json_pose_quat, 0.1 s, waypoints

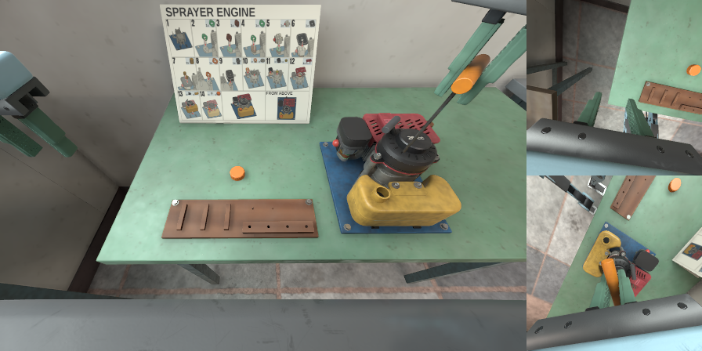R 433 -234 269, 0 1 -100, 71 70 0, 15. L 414 320 188, 0 1 -100, 0 -100 -1, 44. Base. Head 0 54. Camera 212 0 397, 58 0 -81, 0 -100 0
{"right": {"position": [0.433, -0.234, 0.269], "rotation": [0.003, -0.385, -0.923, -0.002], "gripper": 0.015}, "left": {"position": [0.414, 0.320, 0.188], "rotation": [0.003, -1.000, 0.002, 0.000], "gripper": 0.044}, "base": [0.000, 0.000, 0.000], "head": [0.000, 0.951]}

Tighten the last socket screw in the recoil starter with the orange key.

{"right": {"position": [0.444, -0.225, 0.269], "rotation": [0.003, -0.066, -0.998, -0.003], "gripper": 0.000}, "left": {"position": [0.413, 0.319, 0.187], "rotation": [0.002, -1.000, 0.003, 0.000]}, "head": [0.006, 0.943]}
